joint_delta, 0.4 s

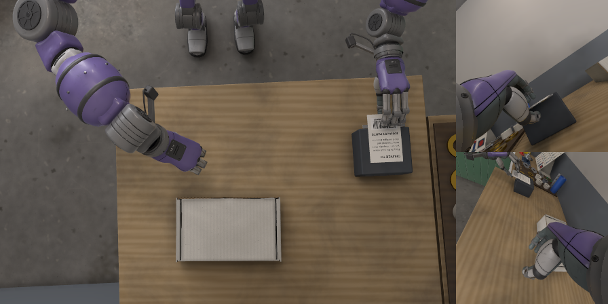R joints 95 33 -63 80 80 -75 -22, 582 -98 935, -6 -13 -99, 44 88 -14, 42, tips 15 18 124, 21 75 125, 3 76 125, -13 76 122. L joints 30 72 -46 101 -81 -48 148, 526 374 878, 85 -1 -53, -53 0 -85, 30, tips 15 -25 124, 21 -70 125, 4 -70 125, -13 -70 121. Torso joints 422. Base. Camera 709 2 2057, -10 0 -99, 5 100 -1

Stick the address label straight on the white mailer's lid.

R500500500500500500500501t500500500i500500500m500499500r500500500 L499500500500500499500491t500496500i500504500m500506500r500506500 B500500500
